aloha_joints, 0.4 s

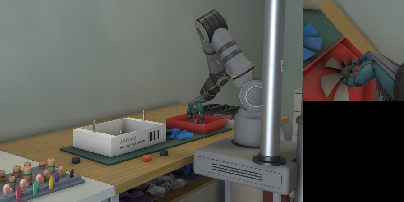R joints 154 -32 110 128 93 45 -104, 414 -189 39, 0 0 -100, 100 -8 0, 25, tips 13 12 104, 12 61 105, 6 37 53. Torso joints 457. Base. Camera -517 1225 385, 63 -76 -15, -77 -63 -1
[2.686, -0.555, 1.920, 2.235, 1.627, 0.780, -1.809, 0.31, 0.013, 0.012, 0.104, 0.012, 0.061, 0.105, 0.006, 0.037, 0.053, 0.457, 0.000, 0.000, 0.000]

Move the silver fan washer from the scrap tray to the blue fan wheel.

[2.588, -0.487, 1.813, 2.244, 1.516, 0.766, -1.727, 0.37, 0.013, 0.010, 0.104, 0.012, 0.068, 0.105, 0.005, 0.036, 0.062, 0.457, 0.000, 0.000, 0.000]
